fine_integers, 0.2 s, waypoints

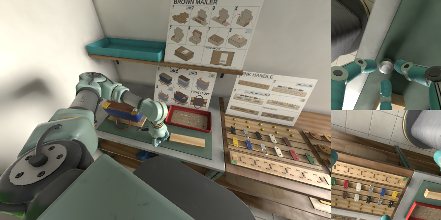R 330 -351 1117, 0 0 -100, 0 100 0, 142, tips 0 -82 147, 71 41 146, -71 41 146. L 341 229 840, 0 0 -100, 36 93 0, 30, tips 0 23 147, 21 -12 147, -20 -11 147. Base. Camera 94 40 1407, 59 35 -72, 50 -86 0
32954,-35050,111686,10,31402,67,14210,0,-8242,14686,7107,4106,14633,-7107,4138,14625,34065,22933,83951,-5743,-30838,20,3023,0,2282,14671,2061,-1181,14653,-1969,-1144,14705,0,0,0

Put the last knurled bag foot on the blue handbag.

32973,-35090,111671,11,31400,59,14210,0,-8232,14691,7077,4107,14617,-7095,4143,14632,34065,23078,82340,-5758,-30844,13,2154,0,1782,14671,1661,-981,14653,-1469,-844,14705,3,3,1
